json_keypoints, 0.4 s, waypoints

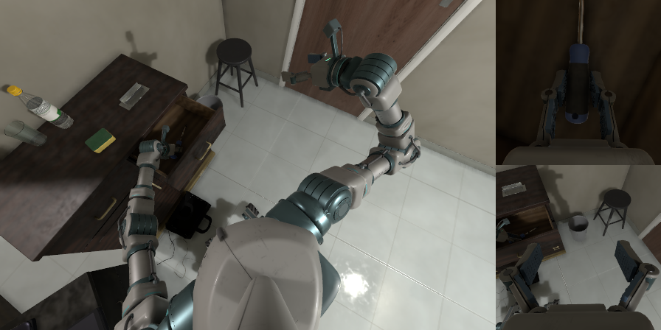R 360 -452 1133, 87 -1 -49, -1 -100 1, 96. L 666 -38 664, 28 -34 -90, -78 -63 0, 32. Base. Head -41 69. Camera 99 -41 1544, 27 -23 -93, -65 -76 0
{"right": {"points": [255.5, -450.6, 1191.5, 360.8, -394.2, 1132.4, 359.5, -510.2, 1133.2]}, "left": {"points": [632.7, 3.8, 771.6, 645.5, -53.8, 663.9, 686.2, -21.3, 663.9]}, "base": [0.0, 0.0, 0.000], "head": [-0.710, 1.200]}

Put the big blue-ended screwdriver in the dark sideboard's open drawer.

{"right": {"points": [255.3, -450.5, 1191.5, 360.6, -394.1, 1132.5, 359.3, -510.0, 1133.3]}, "left": {"points": [632.7, 3.4, 759.1, 658.4, -43.9, 651.4, 674.0, -31.4, 651.4]}}
